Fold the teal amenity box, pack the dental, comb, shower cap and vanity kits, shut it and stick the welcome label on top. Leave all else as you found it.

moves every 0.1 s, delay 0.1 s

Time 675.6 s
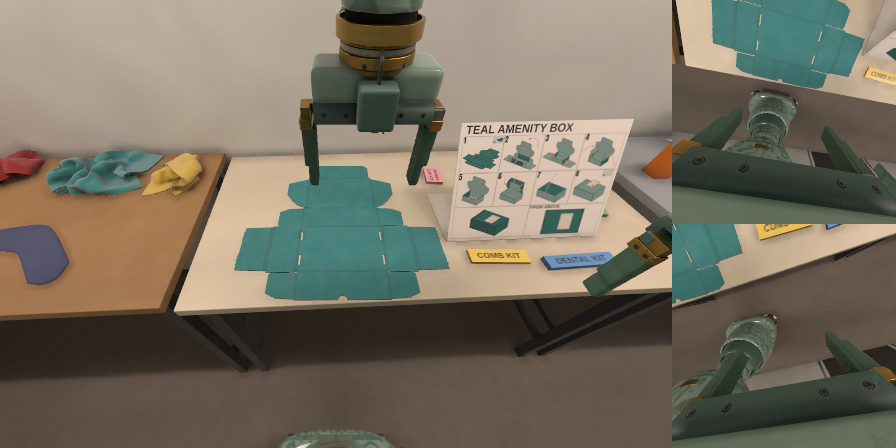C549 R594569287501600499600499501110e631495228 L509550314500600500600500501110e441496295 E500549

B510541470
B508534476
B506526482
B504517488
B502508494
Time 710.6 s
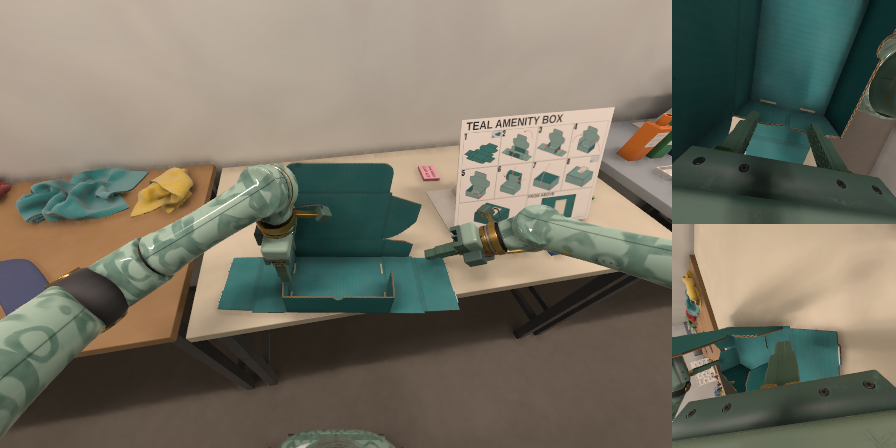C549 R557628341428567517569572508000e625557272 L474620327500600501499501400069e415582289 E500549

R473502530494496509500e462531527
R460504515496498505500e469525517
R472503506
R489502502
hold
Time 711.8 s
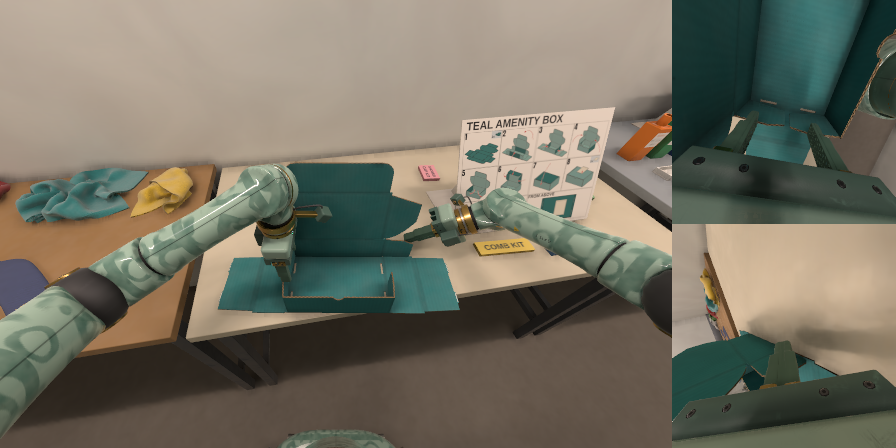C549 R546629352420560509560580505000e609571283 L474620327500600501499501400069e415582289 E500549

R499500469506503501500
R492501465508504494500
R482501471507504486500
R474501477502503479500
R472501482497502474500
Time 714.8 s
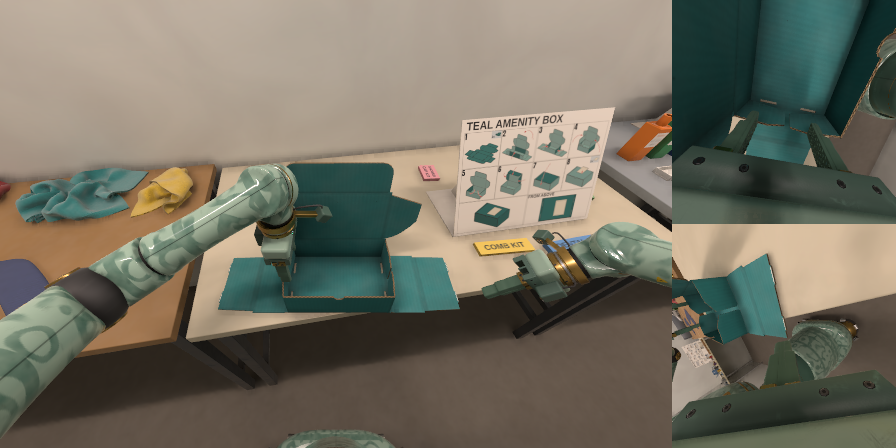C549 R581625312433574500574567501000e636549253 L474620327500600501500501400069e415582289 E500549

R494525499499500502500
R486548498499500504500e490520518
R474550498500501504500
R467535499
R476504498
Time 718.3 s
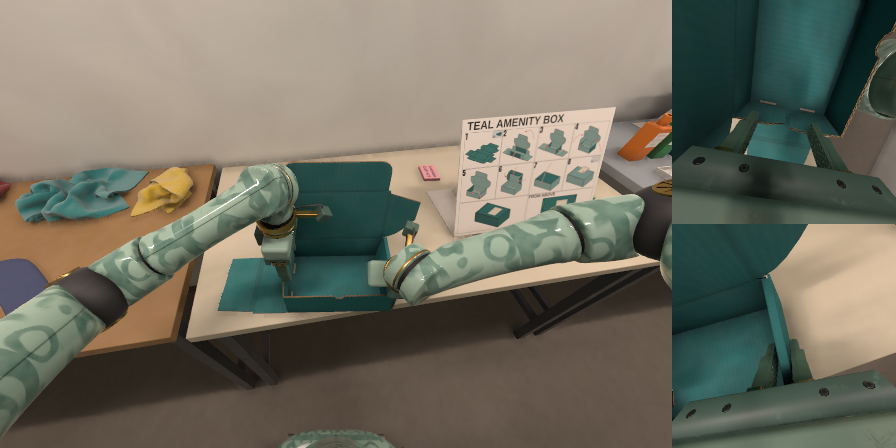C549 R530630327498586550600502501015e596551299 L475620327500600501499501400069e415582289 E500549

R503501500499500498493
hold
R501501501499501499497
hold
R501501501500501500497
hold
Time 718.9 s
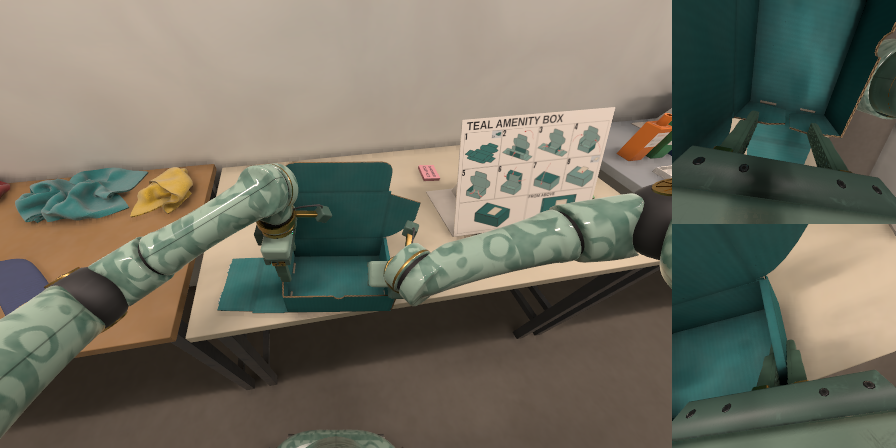C549 R531630327500586550600500501009e596551299 L474620327500600501499501400069e415582289 E500549

hold
R501502501 L506507499
R501503501 L511503498498499500482
L507489489498497499500e500493504
L497475481497492498472e484483504
L485476486496482495500e474483499
L478488495494473492490e470492490
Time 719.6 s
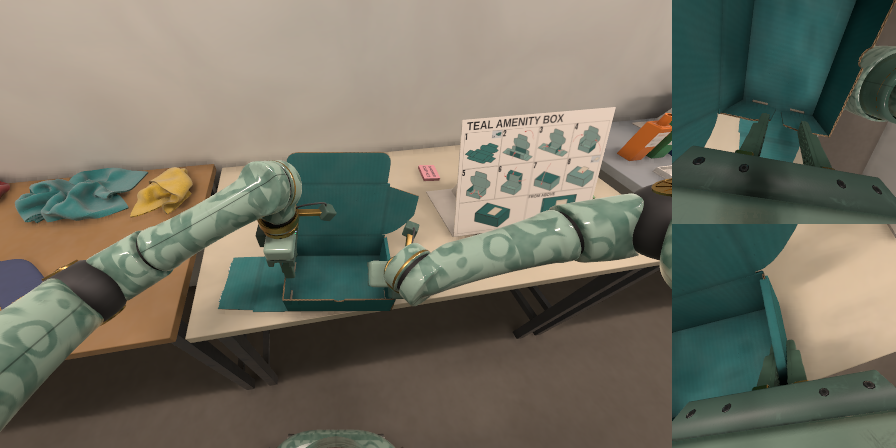C549 R531630327500586550600500501009e596551299 L476615323501600499505499400041e414578290 E500549

L474496501492469490500e469498484
R500503501 L473497501492469490490e469500480
R503503505500501502500 L472498501493469491500e470500478
R507503510500501504500 L472498501493469491491e471499476
R512503515500500505500 L473499502492469491500e473499475
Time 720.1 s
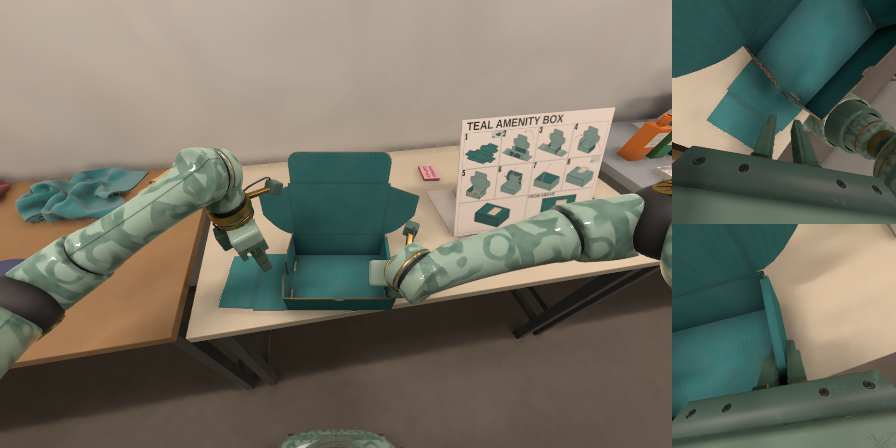C549 R532630328499586550600501500009e597551299 L463611322520598493555483418021e398576282 E500549

R515503519500500506500 L473499502492469491494e474499474
R516503520500500506500 L475501504493469491500
R515503518500500505500 L475505507493469491495
R512503515500500504500 L471513514492472491500
R509503511500501503500e506497496 L468523521491476491500
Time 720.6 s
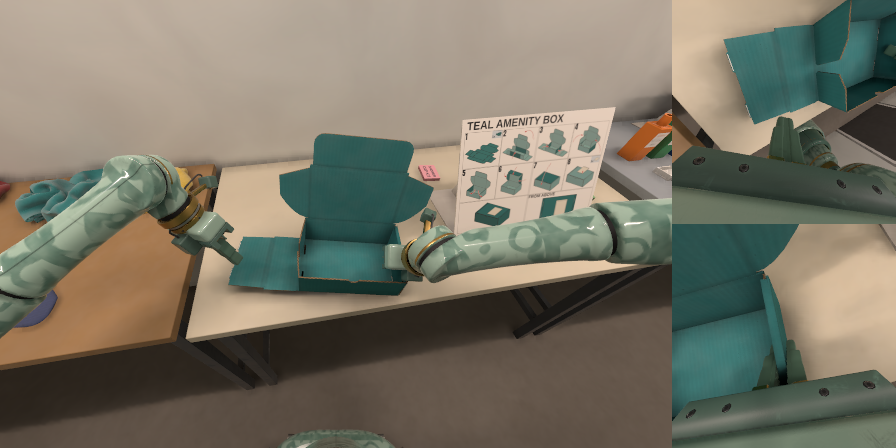C549 R538630337491586550599510501009e606550294 L448611323539592498586462465000e384575268 E500549

L472534526491480492500
R503503502 L483542526492485494500
L508540516496491497500
L529530506499497498500
R500503500500500497500 L528509501501500494500e515515501
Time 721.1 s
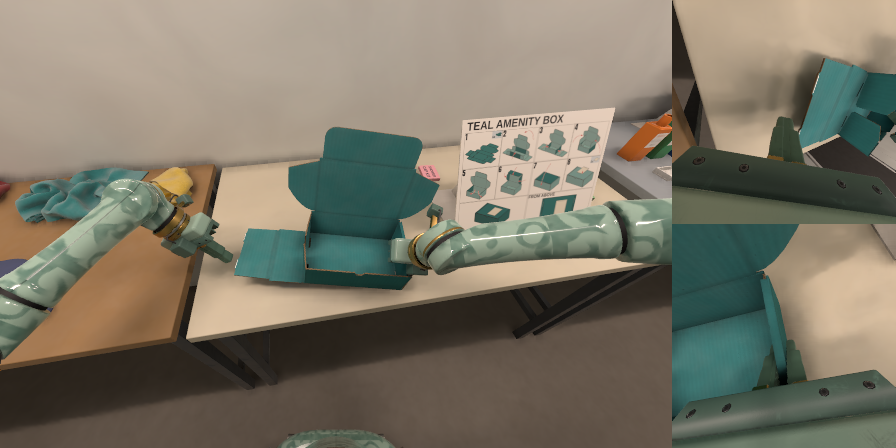C549 R541630340489586550599513500009e608549293 L439629334551586500586449501000e388582266 E500549

R499503500499500493500 L517490500501500488500
R497503499499500491500 L514480499500500484500
R497503499500500492500 L519476499500501485500
R498503499 L527467499
L533461499500500502500
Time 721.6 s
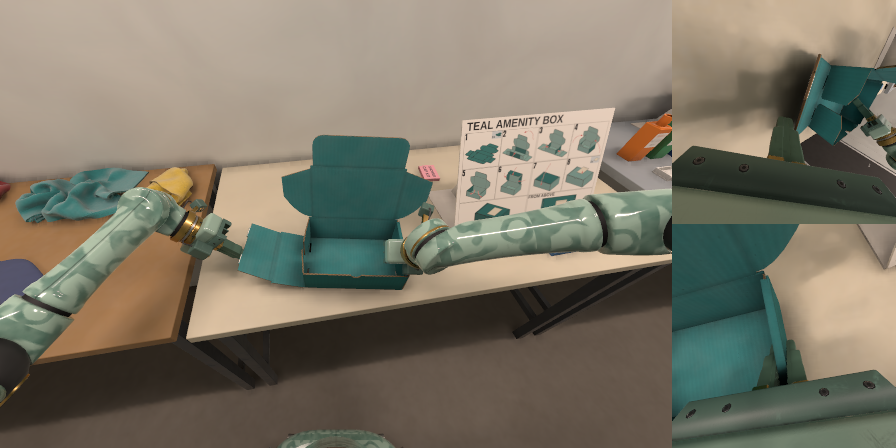C549 R540630340499586550600501500009e602548297 L450625335568574500574432501000e391586265 E500549

R499503499500500500500 L536464499500500509500
L538471500500500512500
L540478502500501512500e522489533
L541484504500500511510e528491533
L538492504500500508509
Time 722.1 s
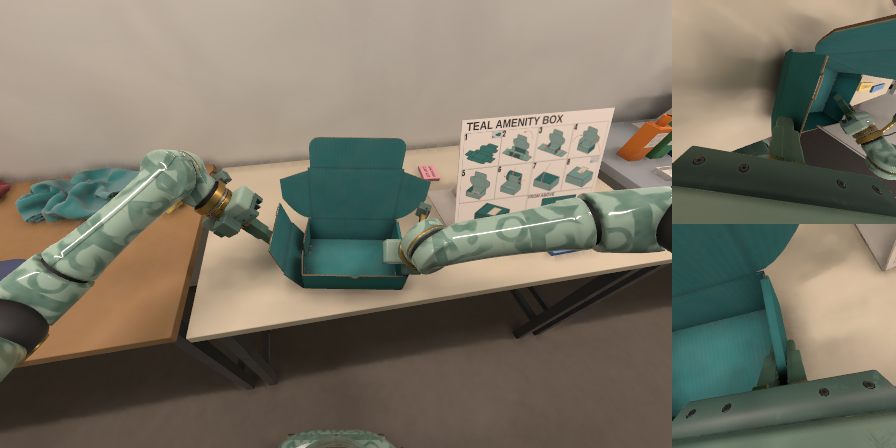C549 R540630340500586550600500500009e601548297 L469608335557582500582443500000e397579278 E500549

L531499502500500504518
L524507502
L518514501500500500539
L512522500501500501500
L509527498502500502500
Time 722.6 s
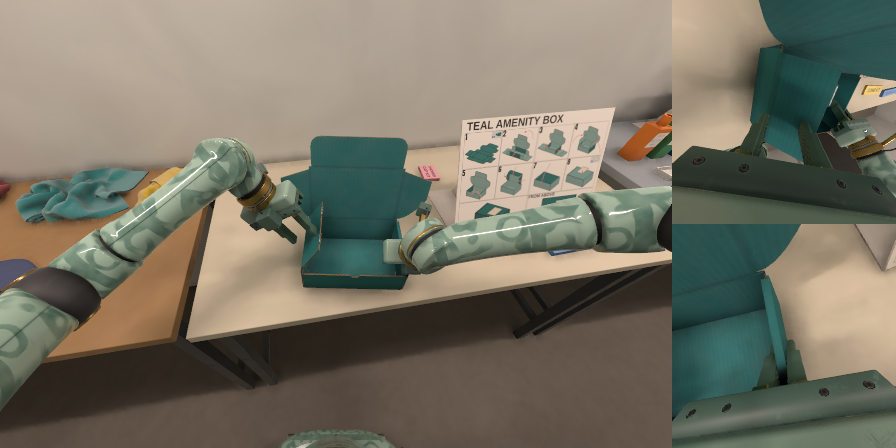C549 R540630340500586550600500500009e601548297 L484609337550587500587450500057e408579287 E500549

L506529499507500508500
L505526501513499514489
L502522503517497519500e513509499
L501521503518496522497
L500522504518494521500
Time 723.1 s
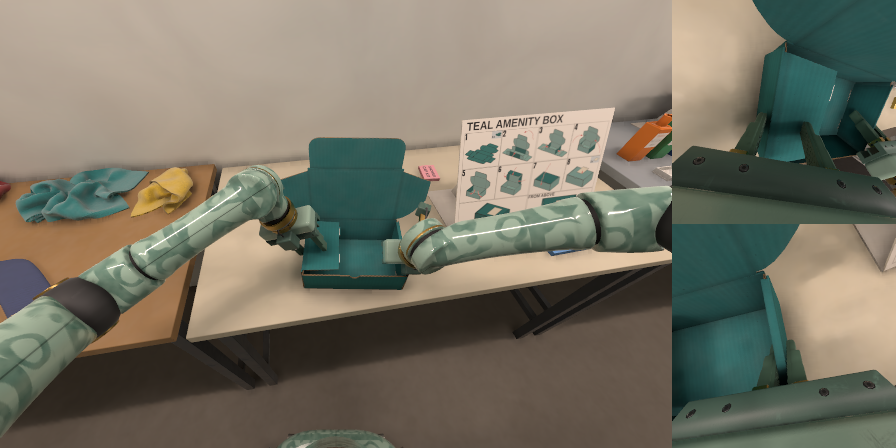C549 R540630340501586550600499500009e601548297 L487621337533593516595468495048e413584286 E500549

L501523505518493518496
L499521504518494514500
R498503499499499501500 L499519504516497510490
L496513503510499505486
L496506501503500500490
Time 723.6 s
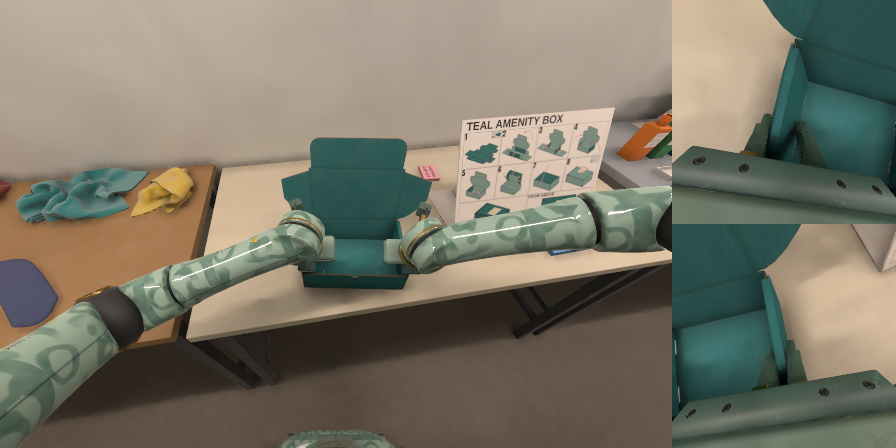C549 R541630341501586550600499499009e601548298 L486630339500588548600500500034e420589284 E500549

L494502500500500499490
L493500500500499500490
L495499500500499500490
L497500500500500500491
L499501500500500500493
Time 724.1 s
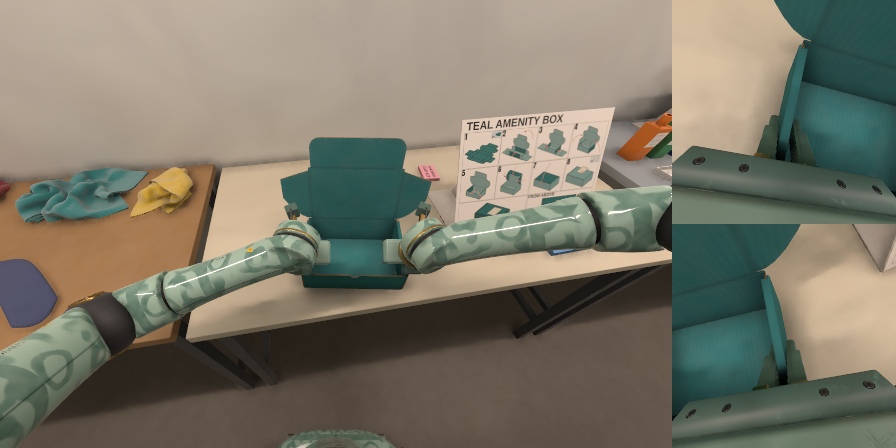C549 R540630340501586550600499500009e601548297 L484631339500586550600500500015e418590283 E500549

hold
L501500500500499501497
hold
hold
R498509498 L502508500
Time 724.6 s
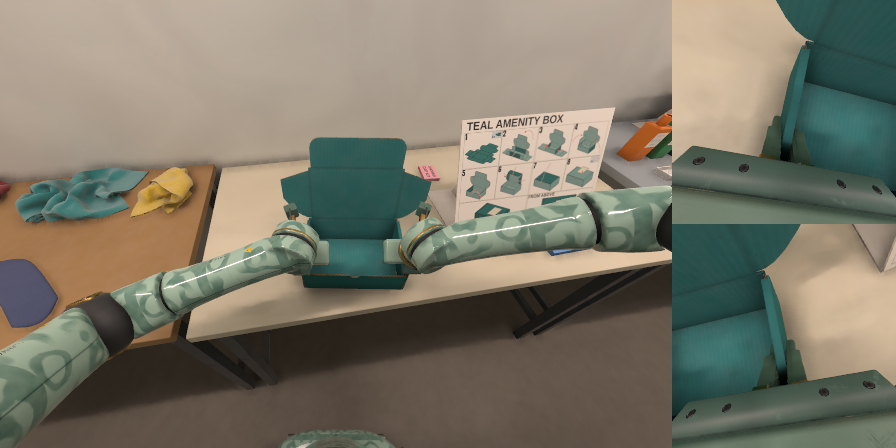C549 R540630340501586550600499500009e601548297 L483631339500586550600500500009e417590283 E500549

R498515498 L501515500
R498522498 L501521500
R498527498499499501508 L501526500
R500503503499500500500 L500502503499500500500
R500501504 L500495504500500500507
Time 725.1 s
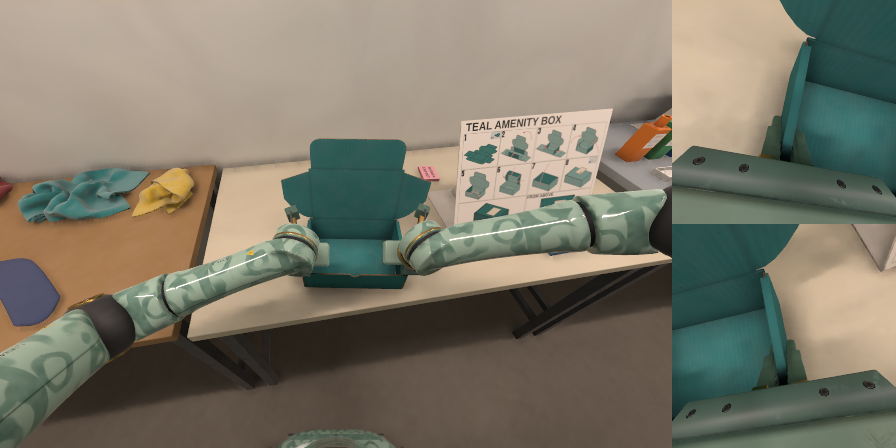C548 R541632341502586551600499499009e601550298 L483634340500586551600501500009e418591283 E500549

hold
hold
hold
R500505500 L500504499
R500509500 L500508499
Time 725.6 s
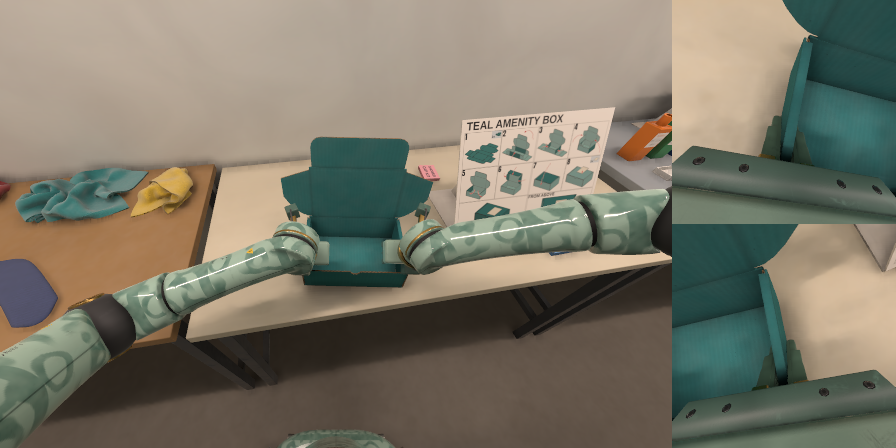C549 R540631341501586551600499500009e601549297 L483632340499586551600501499009e418590282 E500549

R500511499 L500509499
R500513499 L501510499
R500512500 L501513499
R500513500 L501514499
L500514500
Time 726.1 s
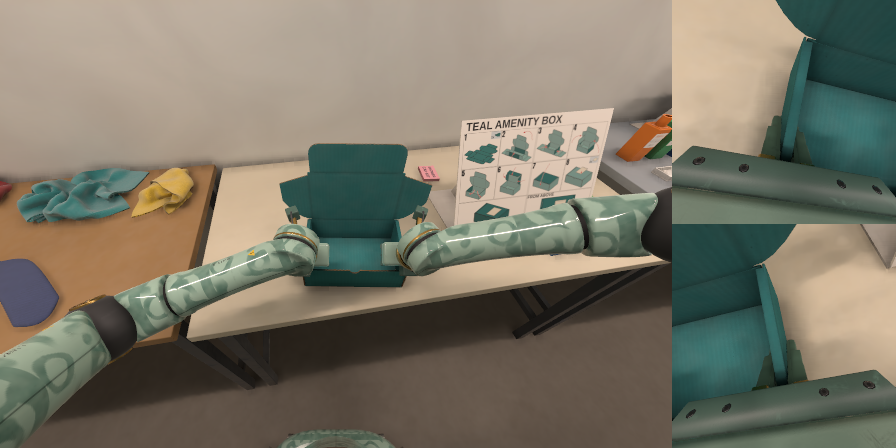C548 R540634342502586550600498500010e600551298 L483634341500586551600501499010e418591283 E500549

R501511501
hold
hold
hold
R501512501
R501514501
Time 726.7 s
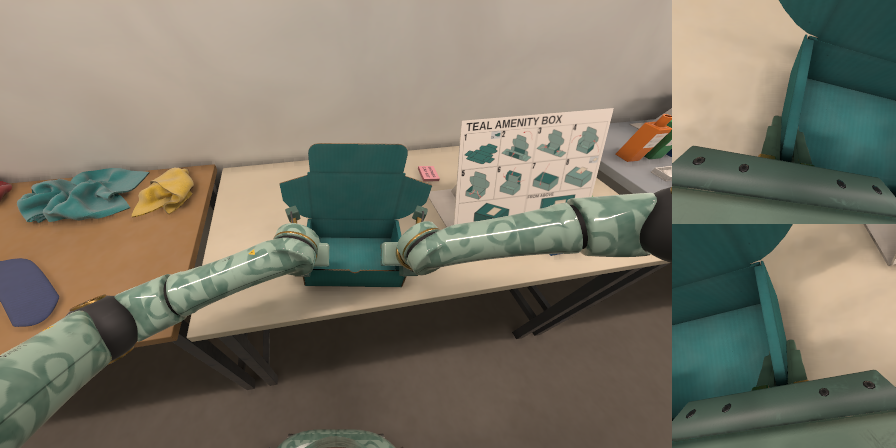C548 R540634342502587549600498500009e600551298 L483634341500586550600501499009e418591283 E500549

hold
R501512501502500500510 L501511500501500500510
R500504502503500500508 L500504501501500500509
R500492502502500500500 L500494502501500500500
R500474497495501500500e503477501 L499476499495500500500e500489509
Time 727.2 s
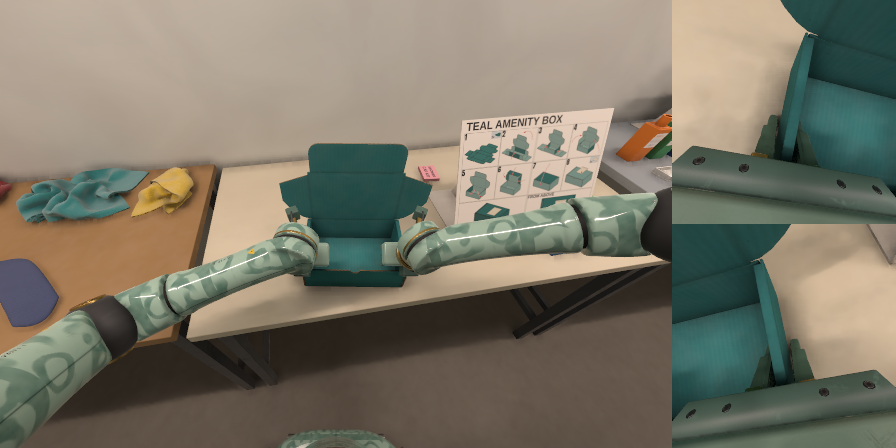C549 R540634341502588548600498500018e600551298 L483634340500587549600500499018e418591282 E500549

R499459491486501501516e504462502 L499459494486500500516e504479518
R499455492479500501500 L499455494478500500500e510472526
R500462498474500501471 L500462499474500500480
R498478503473500501500 L501478505474501501500
R496494505476500501500 L502495506477501501500
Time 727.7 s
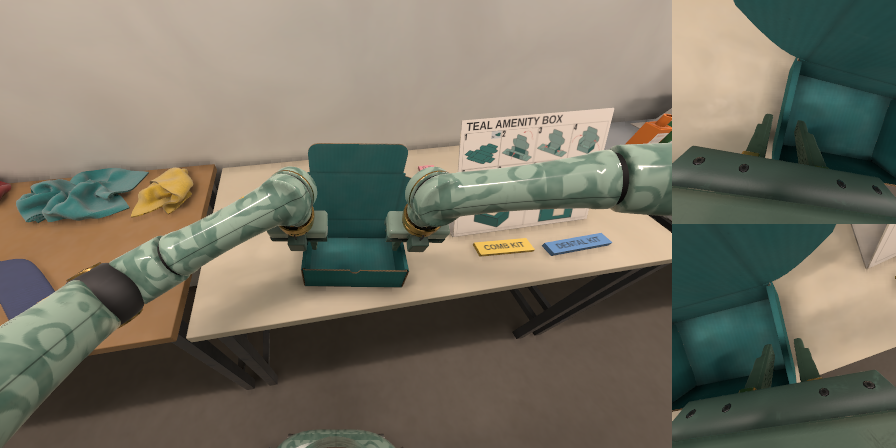C549 R541616339501597522600499498013e600535299 L483617339501597522600499500017e421580292 E500549

R496507504486500501500 L502507504485500500500
R498512502 L501511502
R500512500499500500500 L500512500
R500510500 L500510500
R500510500 L499511500
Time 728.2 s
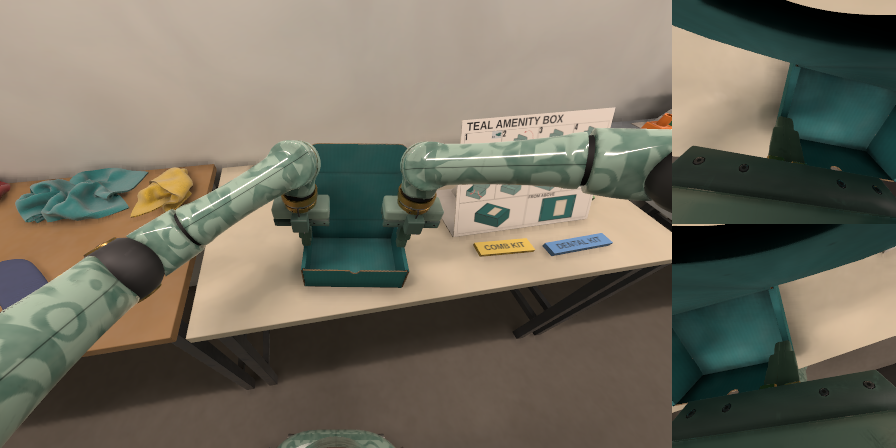C549 R540618341500600500600500499000e594537302 L484619341501600500600499499000e427575297 E500549

R501512500 L499513500
R501513500
L499513500
hold
hold
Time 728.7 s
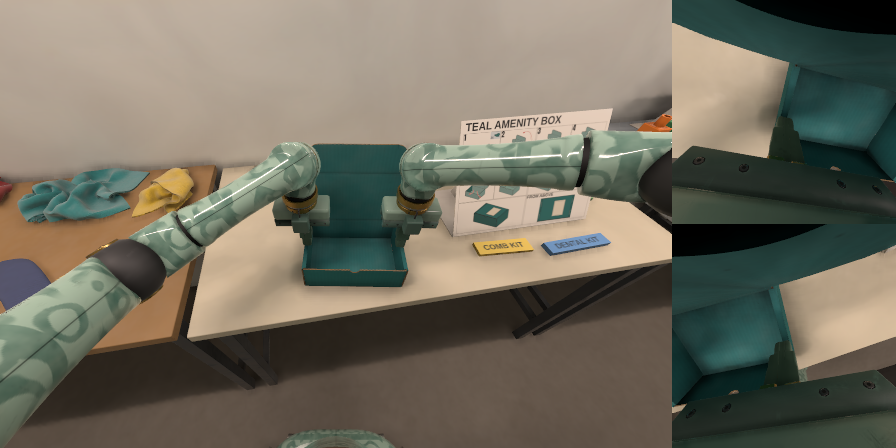C548 R539619342500600501600500498000e594538303 L484619342501600501600499499000e428576297 E500549

hold
R501513500
R501514500
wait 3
R501498500 L498492499501505500511
R501483499499497500510 L497471498502510499523e489488504
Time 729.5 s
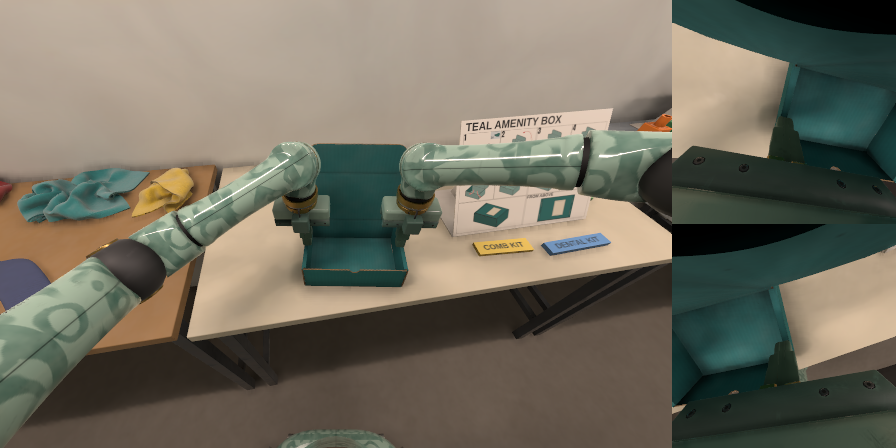C548 R539619342501600501600500498000e593538303 L484619342501600501600499499000e428576297 E500549

R500477496500485500509 L490454495504513498500e481480505
R499480491501471500511 L481452489504513498511e473477503
R499487490501465500500 L471459487503513499500e465479498
R499489491500464500507 L464466487503513499511e460481493
R499489491500464500500 L461469485503513499500e459483488
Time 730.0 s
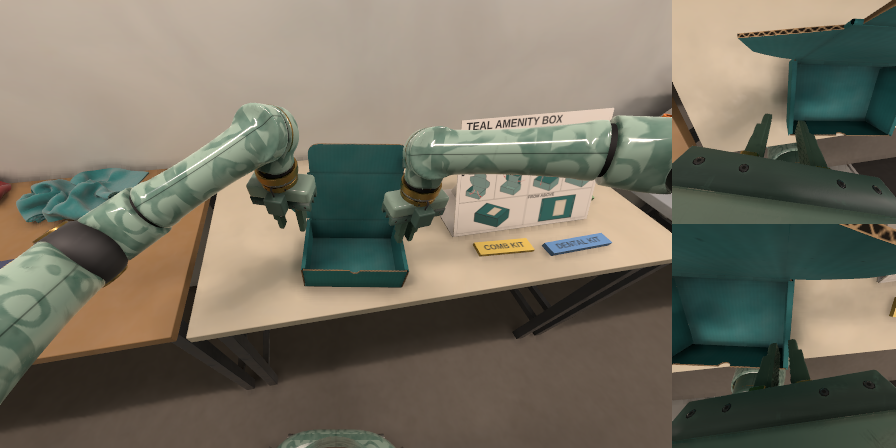C549 R539610338501600501594499533014e597534301 L476599338504600506597497478034e416567298 E500549

R498489490500463500507 L460469483503512499511e460484485
R498490490500463500500 L460468484503512499500e461483483
R498491490500464500507 L460470485503513499511
R497491489500464500500 L460470485503513499500e461478477
R496492488500464500507 L460469484503512499511
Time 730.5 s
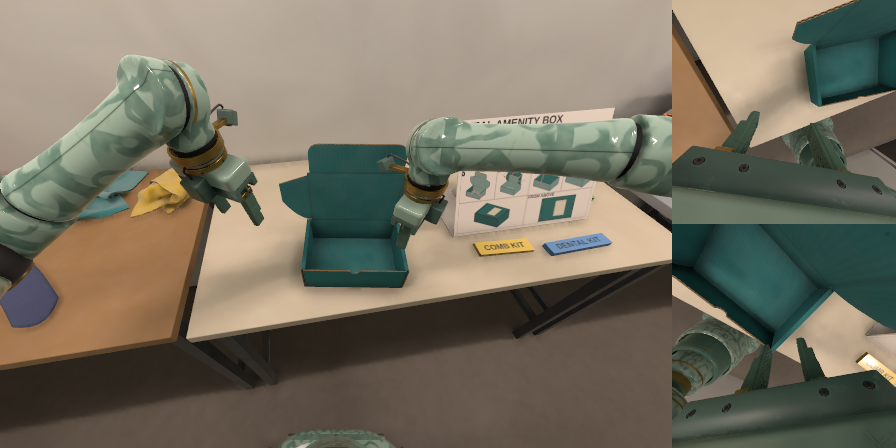C549 R538604333500600501552499586035e600534299 L455583330509599512589497455067e395558289 E500549

R496492488500464500500 L460468483503512499500
R496493489500464499507 L460470484503512499511e469476470
R495494489500464499500 L461470485503512499500
R494494487500464500507 L460469484503513499511
R494494487500464500500 L460469484503513499500e477479466
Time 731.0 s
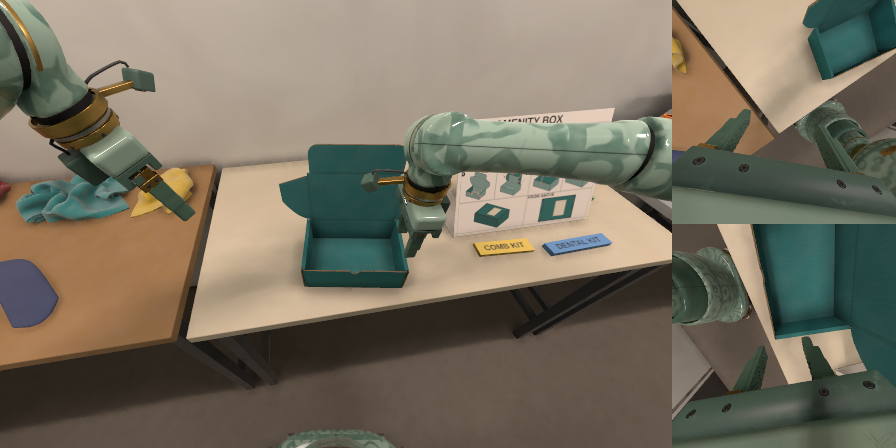C549 R536600327501600501487499599049e601535298 L434566322515598515577498437089e377547274 E500549

R495494488500464500507 L463472485503511499500
R494495488499464500500 L477483490501507500500
R495495489499466500500 L492494496
R497498493500479500500
R499499497500493500500
